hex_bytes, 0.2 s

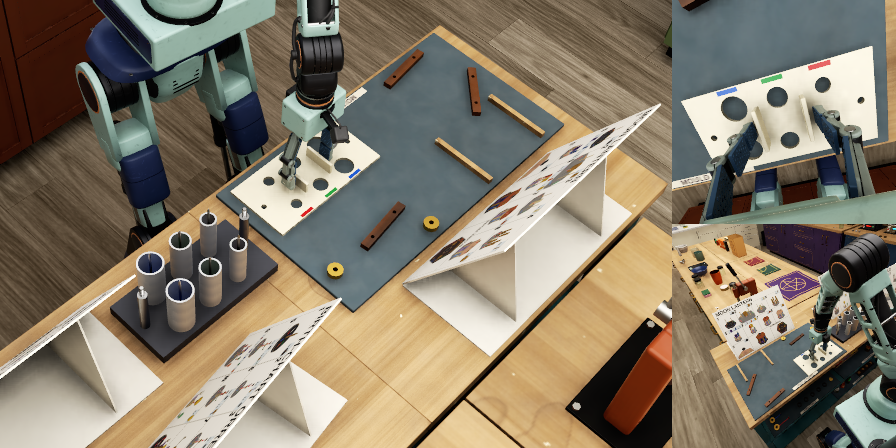R 81 1501 1208, 0 100 0, -68 0 -73, 83. Base. Camera 1539, 7 81 58, 100 -9 0

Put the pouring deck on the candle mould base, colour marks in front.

7FF80180580080080094B800800800
